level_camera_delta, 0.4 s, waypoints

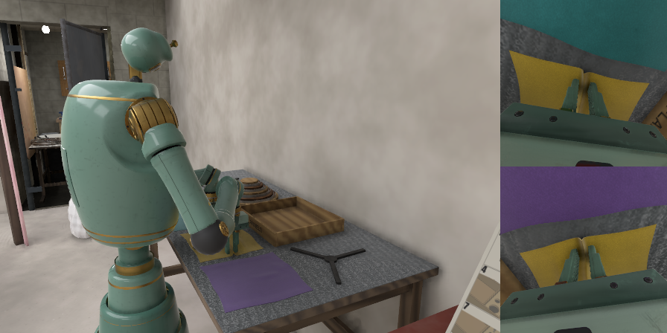R -69 526 1085, 0 100 0, -90 0 -43, 18. L -154 526 1262, 0 100 0, 90 0 43, 18. Base. Camera 540, 0 22 98, 100 1 0

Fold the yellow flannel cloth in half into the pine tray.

R499504499499500500489 L499504500500499500490 B500500500
